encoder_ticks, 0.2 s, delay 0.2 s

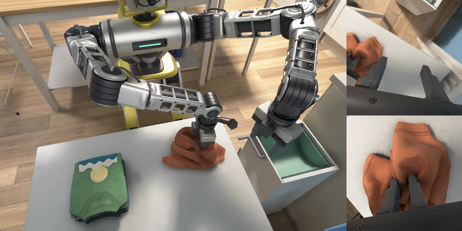R joints 101 -13 -113 79 -73 68 5, 369 129 751, 0 0 -100, 99 -16 0, 17. L joints 120 44 -118 86 112 -86 -35, 494 257 898, 0 0 -100, 95 31 0, 60. Torso joints 260. Base. Camera 748 -79 1439, -60 15 -79, 24 97 1
3200,1904,764,2946,1217,2819,2106,17,3413,2544,710,3030,3319,1071,1646,60,260,0,0,2048

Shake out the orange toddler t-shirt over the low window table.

3198,1902,760,2956,1211,2812,2118,9,3413,2544,710,3030,3319,1071,1646,60,260,0,0,2048
